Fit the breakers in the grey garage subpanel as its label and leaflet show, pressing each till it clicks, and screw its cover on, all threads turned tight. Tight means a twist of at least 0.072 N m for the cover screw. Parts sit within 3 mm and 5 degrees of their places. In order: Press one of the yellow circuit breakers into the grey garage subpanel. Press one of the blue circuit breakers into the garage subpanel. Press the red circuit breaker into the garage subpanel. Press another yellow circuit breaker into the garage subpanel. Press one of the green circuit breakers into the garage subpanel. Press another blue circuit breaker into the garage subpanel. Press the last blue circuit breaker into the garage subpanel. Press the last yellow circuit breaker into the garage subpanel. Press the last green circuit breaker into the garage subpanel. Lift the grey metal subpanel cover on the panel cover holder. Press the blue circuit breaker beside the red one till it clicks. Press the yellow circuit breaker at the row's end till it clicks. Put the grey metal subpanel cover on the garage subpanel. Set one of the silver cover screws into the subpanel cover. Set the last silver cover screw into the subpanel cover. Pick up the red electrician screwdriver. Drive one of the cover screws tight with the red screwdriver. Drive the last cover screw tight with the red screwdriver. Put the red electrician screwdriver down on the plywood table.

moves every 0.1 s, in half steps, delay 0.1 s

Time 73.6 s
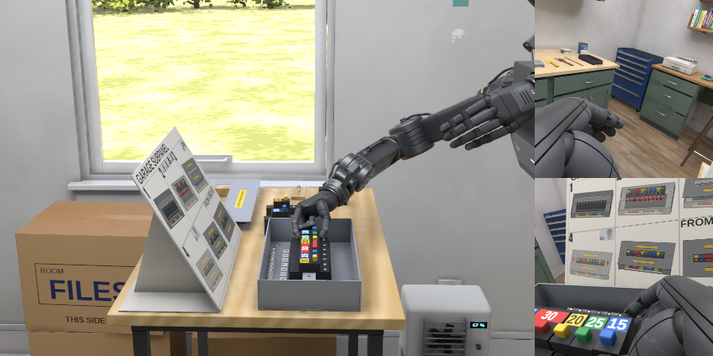C516 R523638618494562422400498506021t516517604i514564605m505537553r491536547l482535542e593608712 L575561526433559545559506580081t513510603i518411604m503411605r489410602l476412586e686566508

hold
R503504503t499515497i501483497
R503498503t499505499i500494499
R503496503t500499500i500501500
R503494503t500499500i500501500
R502476507t500498500i500501500e495480509
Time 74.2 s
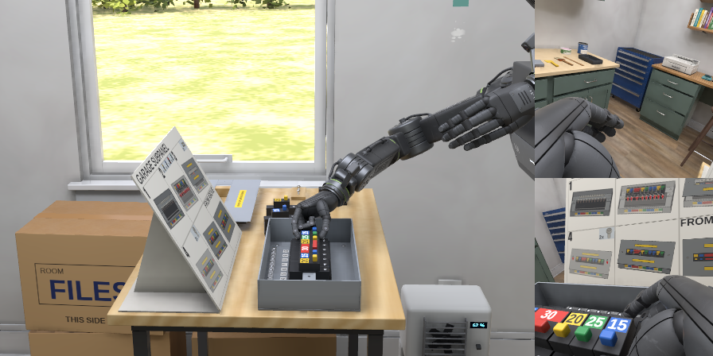C516 R523638618494563422400499506024t517515604i514566605m505537553r491536547l482535542e593608712 L574561526433559545559506580081t513510603i518411604m503411605r489410602l476412586e686566508

R502452515t500498500i500502500e492466517
R496434537504498501500t500493500i500505500m500500501r500499501l500500501
R490430561510496501500t498493500i499505500m500499505l501498502
R478446593517492499500t497495500i499503500m500499506r500500504l500499503
R467464616523488499500m500499506r500499503l500499505
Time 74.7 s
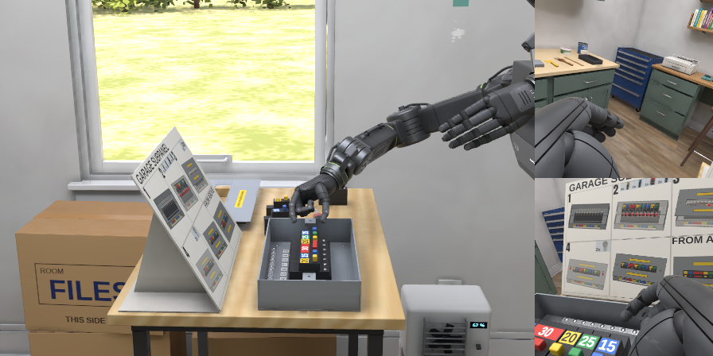C516 R522628626495566425400498505033t515508604i513571606m505536557r491535548l482534544e592598719 L575561526433559545559506580081t513510603i518411604m503411605r489410602l476412586e687565508

R461482632528486499500m500500505r500499506l500499505
R459490641530486500500t499500500
R459492644530486500500r500500504l500500501
R459496644530486500500r500500502l501500501
R460500639527488500500e514474523
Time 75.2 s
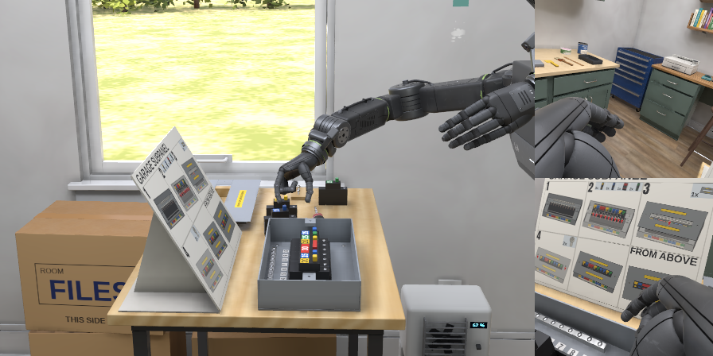C516 R514627653502579439400499495033t513508604i513571605m505536562r492534555l482533549e595585728 L575561526433559545559506580081t513510603i518411604m503411605r489410602l476412586e687565508

R462508631523490499500e512488516
R470516610514492499500l500500501e508500510
R477520587e507506507
R487514556e503506503
R494508530503500500500e500504500
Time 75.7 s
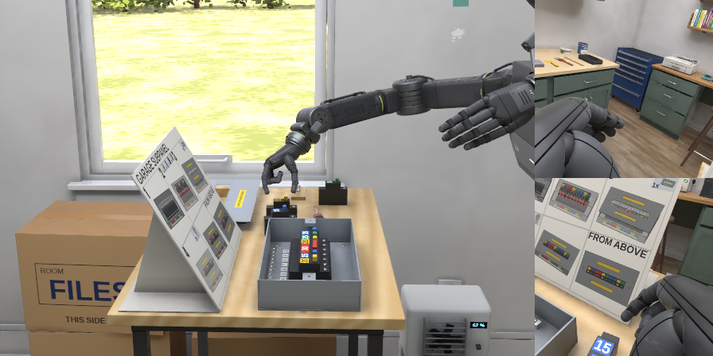C516 R508629674505585447400500490033t513508604i513571605m505536562r492534555l482533550e597584731 L575561526433559545559506580081t513510603i518411604m503411605r489410602l476412586e687566508

hold
hold
hold
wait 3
R501500499
hold
